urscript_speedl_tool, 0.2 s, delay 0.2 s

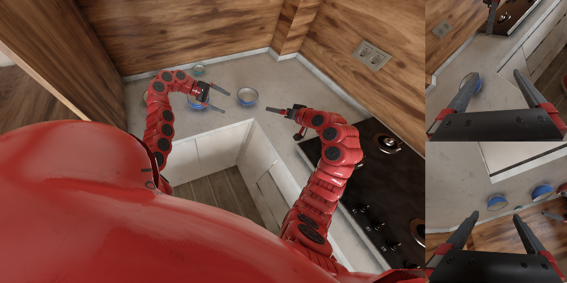R 295 522 473, -32 59 74, -93 -37 -10, 80. L 60 520 524, 88 46 -8, -29 40 -87, 80. Camera 683, 0 86 51, 100 0 0

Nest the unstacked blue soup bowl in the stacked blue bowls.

speedl(in_tool([0.000, 0.000, 0.000, 0.00, 0.00, 0.00]), a=5) # right
rq_move(0) # right
speedl(in_tool([-0.050, -0.073, 0.053, 0.04, -0.41, 0.53]), a=5) # left
rq_move(0) # left
